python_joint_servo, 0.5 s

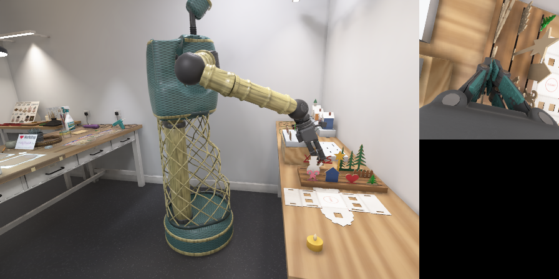R joints 97 119 59 113 59 48 42, 372 -820 81, 35 -24 -91, -57 -82 0, 2. Torso joints 780. Base. Camera -343 -1543 434, 28 92 -27, 95 -31 -5
arm.servo_j([1.691, 2.075, 1.034, 1.967, 1.021, 0.846, 0.728])
arm.gripper.move(0.002)
torso.move(0.780)
base.move(0.000, 0.000, 0.000)

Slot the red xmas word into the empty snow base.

arm.servo_j([1.731, 2.031, 1.198, 2.058, 1.022, 1.139, 0.987])
arm.gripper.move(0.000)
